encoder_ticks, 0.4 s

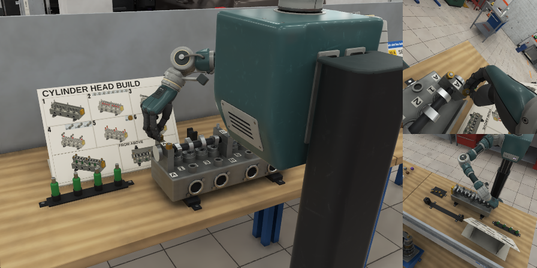R joints 72 27 -84 84 -76 62 124, 508 52 175, 0 0 -100, -25 97 0, 0, tips 5 51 118, 25 57 125, 7 57 126, -10 43 56, -22 42 51. Torso joints 848. Base. Camera -425 442 640, 79 -45 -42, -48 -88 3
2863,2355,1088,3006,1184,2755,3454,0,5,51,118,25,57,125,7,57,126,-10,43,56,-22,42,51,848,0,0,2048

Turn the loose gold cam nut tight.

2874,2422,1043,3133,1017,2600,3808,0,17,57,116,21,46,121,6,43,120,-11,43,56,-21,41,51,848,0,0,2048
